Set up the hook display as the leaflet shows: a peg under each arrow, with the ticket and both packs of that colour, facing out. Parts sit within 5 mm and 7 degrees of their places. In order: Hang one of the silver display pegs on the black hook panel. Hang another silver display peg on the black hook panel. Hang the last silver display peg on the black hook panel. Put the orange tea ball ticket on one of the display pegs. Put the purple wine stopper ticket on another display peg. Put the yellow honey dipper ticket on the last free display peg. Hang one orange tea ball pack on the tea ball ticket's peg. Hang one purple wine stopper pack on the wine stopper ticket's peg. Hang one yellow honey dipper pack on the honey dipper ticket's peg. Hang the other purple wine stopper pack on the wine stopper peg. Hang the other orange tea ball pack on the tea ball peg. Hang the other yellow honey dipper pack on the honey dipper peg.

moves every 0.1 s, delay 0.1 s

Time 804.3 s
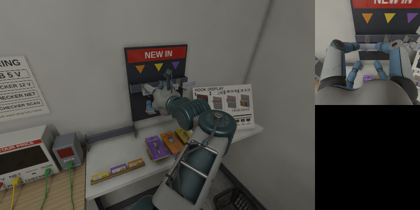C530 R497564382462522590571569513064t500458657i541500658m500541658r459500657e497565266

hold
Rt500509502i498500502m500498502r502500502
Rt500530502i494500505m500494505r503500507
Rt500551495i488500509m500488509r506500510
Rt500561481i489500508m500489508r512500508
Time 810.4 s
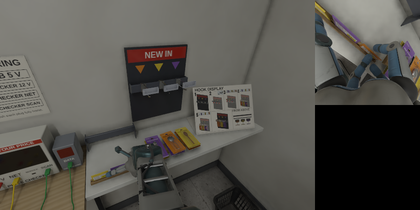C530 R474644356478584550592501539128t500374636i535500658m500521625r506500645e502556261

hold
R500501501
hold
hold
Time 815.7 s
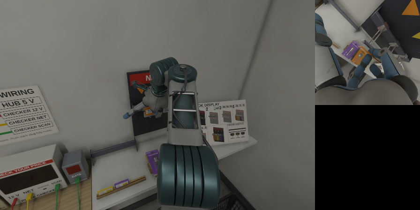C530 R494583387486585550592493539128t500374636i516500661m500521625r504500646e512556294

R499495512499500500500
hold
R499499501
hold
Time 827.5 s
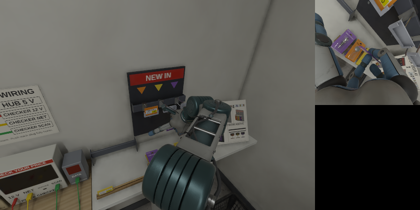C530 R524605386479579558592496539128t500374636i516500661m500521625r504500647e510556287

R538468523502500501500
R535469525
R530470527501500500500e542507540
R521474530500500499500
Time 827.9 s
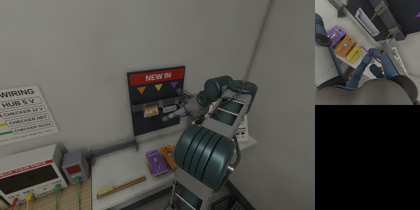C530 R539591396480578559592495538128t500374636i516500661m500521625r504500647e526557302

R511478532499500498500
R504483528499500498500
R500487523499500499500
R496489518499500499500
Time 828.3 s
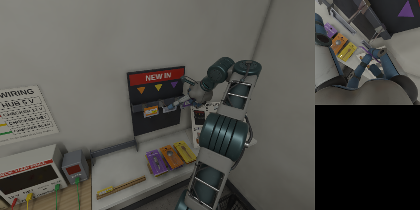C530 R542584407483580557592493538128t500374636i516500661m500521625r504500647e543560317

R498492514
R499495509
hold
R498498501500499500500
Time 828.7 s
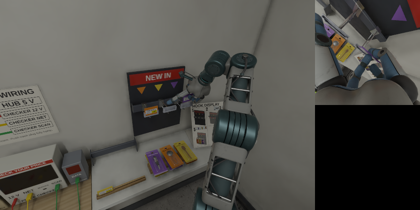C530 R542582411484581557592492538128t500374636i516500661m500521625r504500647e550561322

hold
R501500500
R500502500
R499507501e484500496
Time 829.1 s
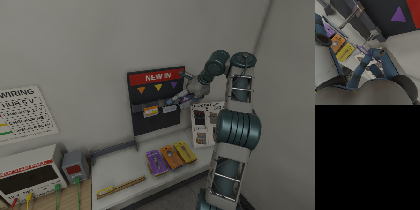C530 R542582411483581557592492538128t500374636i516500661m500521625r504500647e551561322

R500510500
R497508498
R497506498
R499505500499501501500
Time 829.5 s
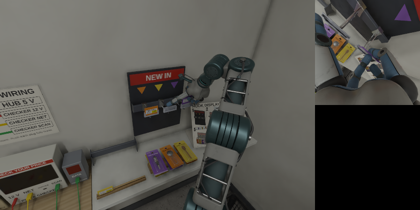C530 R541586411483581557592492538128t500374636i516500661m500521625r504500647e543561320

R499503501498500502500e508498500
R501502501497500503500e516498503
R502503501497500503500r502500498
R501505501497499502500r503500496
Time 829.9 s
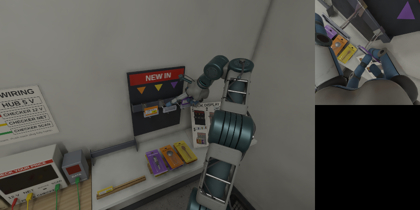C530 R541587411480582554592497538128t500374636i516500661m500521625r504500646e548561321

R501507501497499502500r505500495
R501507501497500502500r506500494e510501502
R500506501498500501500r508500493e507500500
R500504500r509500493e503500499
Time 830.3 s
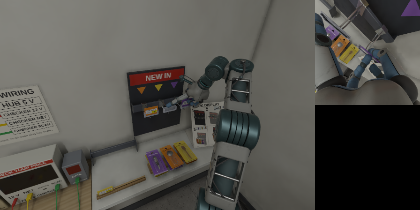C530 R541590412478584550592501539128t500374636i516500661m500521625r504500645e552561323

Re501500500
hold
hold
Ri507500500r499500502
hold
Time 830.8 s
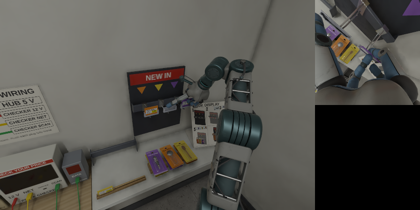C530 R541590411478584550592501539128t500374636i517500662m500521625r506500644e552561323

Ri507500500r498500503
Ri507500500
Ri509500501r500500501
Ri508500501r501500499
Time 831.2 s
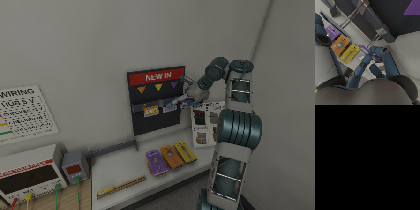C530 R541590411478584550592501539128t500374636i526500662m500521625r504500647e552561323

hold
Rr501500498
Ri501500500
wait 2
R501498498
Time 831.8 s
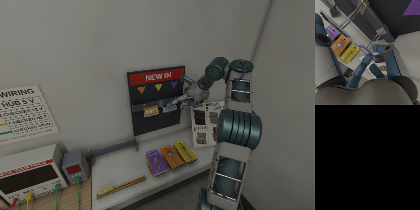C530 R541590411478584550592501539128t500374636i532500662m500521625r506500645e552561323

R501496497502500501500e496495490
R502489496505500502500i501500499e496492484
R502483494507500503500i504500498e498493482
R509486480506500503500i506500499e495491471
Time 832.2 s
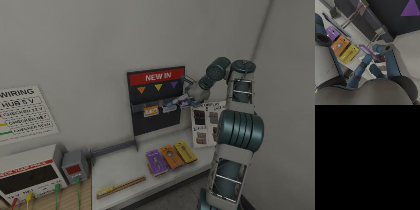C530 R542587410477581554592501539128t500374636i533500662m500521625r506500645e552559317

R514495464504500502500i505500498e485490460
R504506455503500501500i501500498
R488517456i499500498
R473525465i497500498
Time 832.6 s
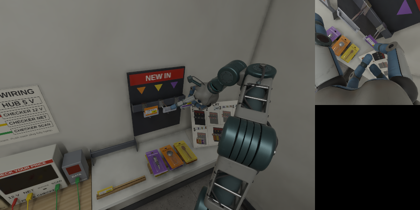C530 R544586396474576559592501539128t500374636i537500660m500521625r506500645e539556298

R464528473498500499500i498500498
R459529477497500499500
R458530477497500499500
R458529477
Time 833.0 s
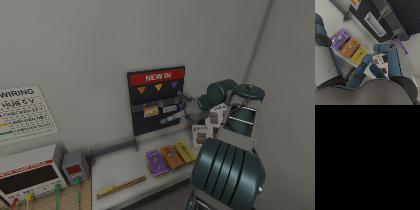C530 R529598384475577558592501539128t500374636i534500658m500521625r506500645e523558283

R459529477498500499500
R459529477
R459528478498500499500
R459528477
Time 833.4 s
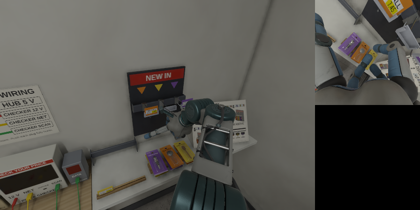C530 R511611375475579556592501539128t500374636i534500657m500521625r506500645e513562269

R459529477498501499500
R459529478
R459528478499500499500
R459528477499500499500
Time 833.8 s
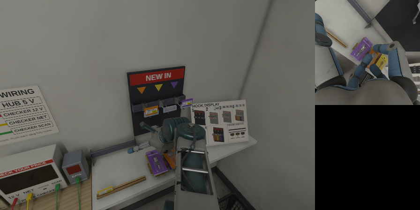C530 R493624365476580555592501539128t500374636i534500657m500521625r506500645e511563258

R459528477499500499500
R458529478499500499500
R458529478499500499500e492489501
R458528477499500499500e482488503
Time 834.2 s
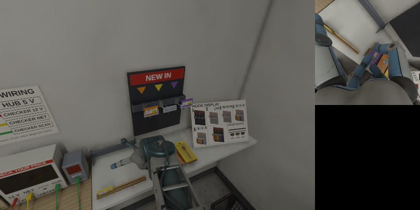C530 R476636356477581553592501539128t500374636i534500657m500521625r506500645e510559256

R458528477499500499500e476489506
R459529478499500500500e474491508
R459529478499500500500e471495509
R459528478499500500500e470499509
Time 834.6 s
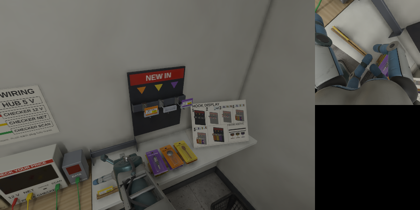C530 R458648347478583552592500539128t500374636i534500657m500521625r506500645e499556259

R460527479499500500500e471502510
R466524483
R472519486
R482512491499499500500
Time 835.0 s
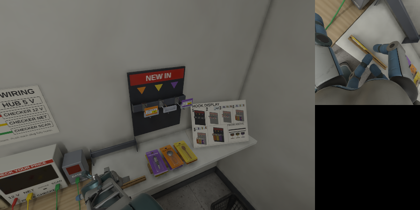C530 R443659338479583551592500539128t500374636i534500657m500521625r506500645e488557263

R490507495
hold
R499500499
hold
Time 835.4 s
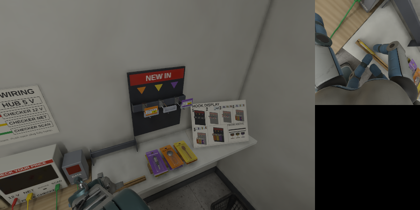C530 R439662336479584550592500539128t500374636i534500657m500521625r506500645e487558264

R500500500
R500501501
R498507504
R497514507
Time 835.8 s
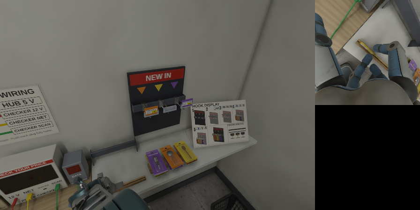C530 R439662337479584550592500539128t500374636i534500657m500521625r506500645e486558265

R497520507500501500500
R498520506
R500519503501500501500
R500517501
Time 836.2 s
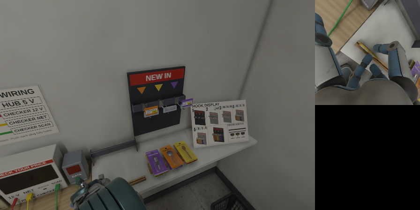C530 R437670340479584550592500538128t500374636i534500657m500521625r506500645e480561272

R500512501
R499506503
hold
hold
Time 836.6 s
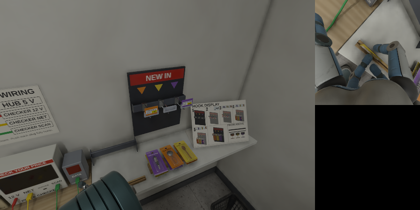C530 R437675340478583551592500539128t500374636i534500657m500521625r506500645e478562275

hold
hold
R500500500i492500501
Ri493500501
Ri493500501
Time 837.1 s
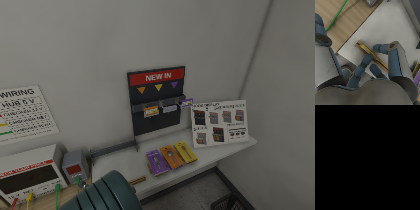C530 R437675340478583551592500539128t500374636i531500658m500521625r506500645e478562275

Ri493500501
Ri493500501
Ri493500501
Ri493500500
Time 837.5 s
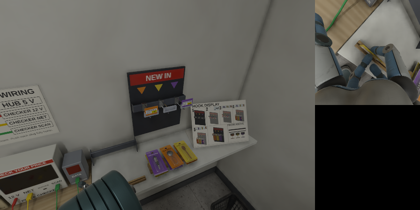C530 R437675340478583551592500539128t500374636i524500659m500521625r506500645e478562275

Ri492500499
Ri492500499
Ri493500500
Ri492500499
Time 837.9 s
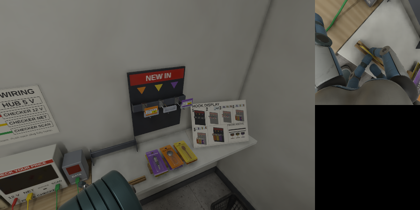C530 R437675340478583551592500539128t500374636i519500660m500521625r505500645e478562275

Ri490500498r501500500
hold
R500496500r502500500
R500490499r503500499
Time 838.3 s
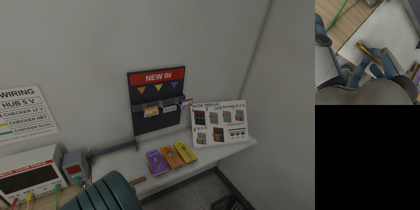C530 R437674340478583551592500539128t500374636i517500662m500521625r505500646e478562274

R500483500
R501480500
R500479500
R500480500r502500497
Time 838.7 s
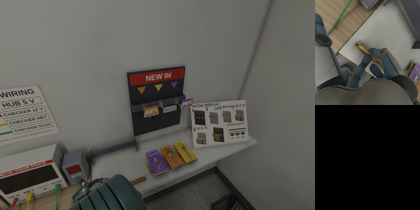C530 R437667340478583551592501539128t500374636i517500662m500521625r505500646e483559270

R500485500r502500496
R500491501
Rr504500495
Rr506500495
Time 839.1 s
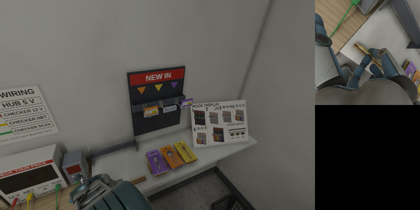C530 R437662340478583551592501539128t500374636i515500662m500521625r504500645e485558267

Rr508500495
hold
R501498501
R507493504
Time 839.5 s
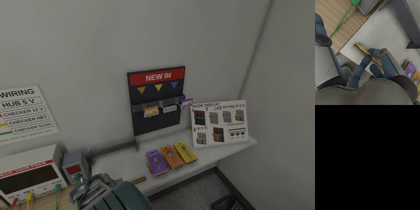C530 R437662340478583551592500539128t500374636i516500662m500521625r504500645e485558267

R515487508
R525479514
R532472519500500499500
R536469521
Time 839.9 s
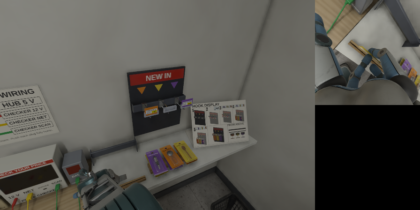C530 R443657344478583551592500539128t500374636i516500662m500521625r505500645e490557266

R536468521
R536467522
R537467522500500499500
R537467522
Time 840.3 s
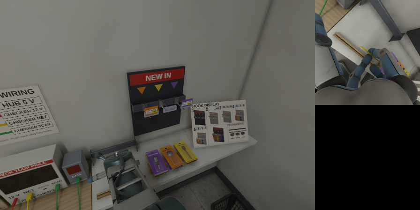C530 R460641354479583551592499539128t500374636i516500662m500521625r505500645e500556260

R537467522
R537467522501501499500
R537467522e498501505
R536467522
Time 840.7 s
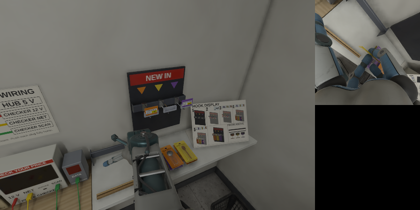C530 R476627362480583552592498539128t500374636i516500662m500521625r505500645e501557260

R536468522
R537468523500500500500
R537467522
R536467522
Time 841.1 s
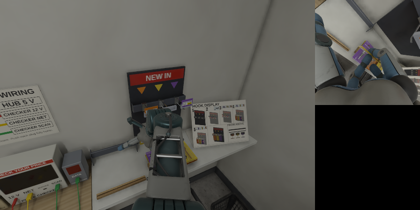C530 R490615370480583552592497539128t500374636i516500662m500521625r505500645e501557265

R536468522501500499500
R536468522
R535468522
R533469525500500500500
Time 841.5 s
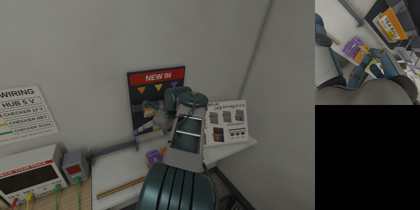C530 R507599380482583553592496539128t500374636i516500662m500521625r505500645e508556281

R528471528499500499500
R518474530498500499500
R509478531498500498500
R503485526498499498500
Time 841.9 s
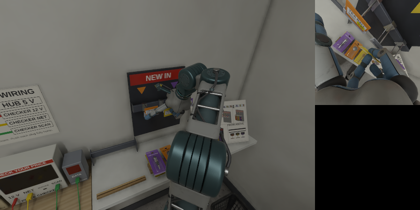C530 R517587392484584551592494538128t500374636i516500662m500521625r505500645e522556302

R498490520499499499500
R497492516499500500500
R497493513499500500500
R499495510
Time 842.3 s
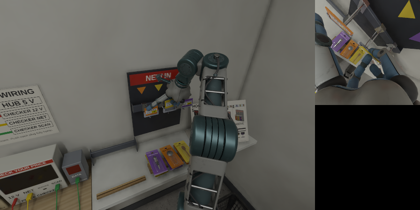C530 R518582400487586549592492538128t500374636i516500662m500521625r505500645e536558315

R499497505
hold
hold
R500500500500500500500
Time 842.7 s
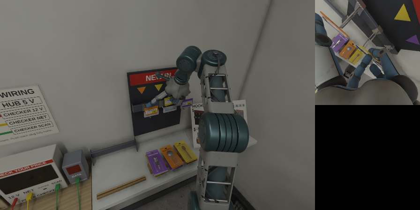C530 R517581402487586549592492539128t500374636i516500662m500521625r505500645e538558316

hold
hold
R500503501
R500508501499500499500
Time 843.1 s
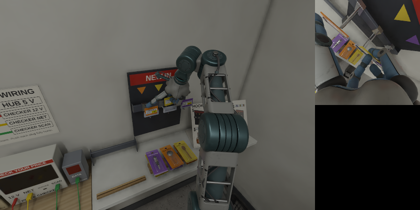C530 R517581402487586549592492539128t500374636i516500662m500521625r505500645e537558316

R498510500
R497508498499500500500e483501495
R498506497
R499504499499500502500r501500500
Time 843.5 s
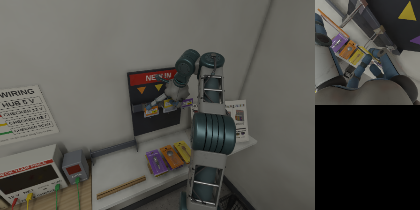C530 R517585401487587548592493539128t500374636i516500662m500521625r505500645e530558315

R500503500499500502500
R502503501498500503500r502500500
R500504500498500503500r503500499
R502507500499500503500r504500498
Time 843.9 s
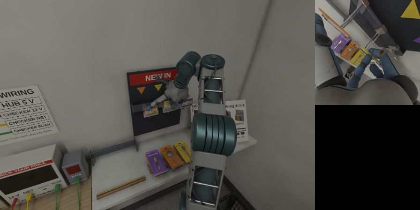C530 R517586401484587546592497539128t500374636i516500662m500521625r504500646e535558316

R501508500499500503500r505500496
R499507499499500502500
R503505500
R501502500500500501500
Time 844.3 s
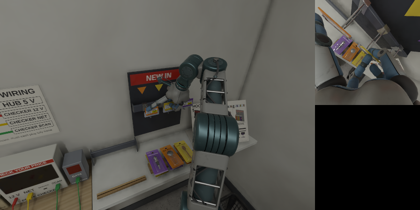C530 R517590401480587545592501539128t500374636i517500662m500521625r505500646e532558314

hold
hold
Ri496500498r500500499
Ri507500500
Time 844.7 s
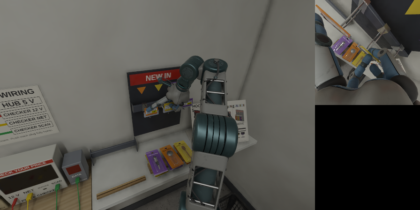C530 R517590401480587545592501539128t500374636i517500662m500521625r505500645e532558314

Rr501500499
Ri507500500r502500498
Ri507500500r501500499
Ri507500499r501500500
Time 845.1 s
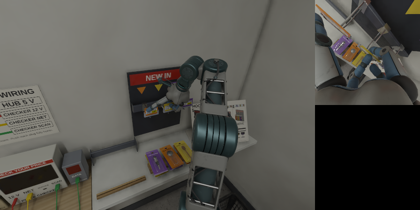C530 R517590401480587545592501539128t500374636i523500662m500521625r505500645e532558314

Ri507500500r500500501
hold
Rr499500501
hold
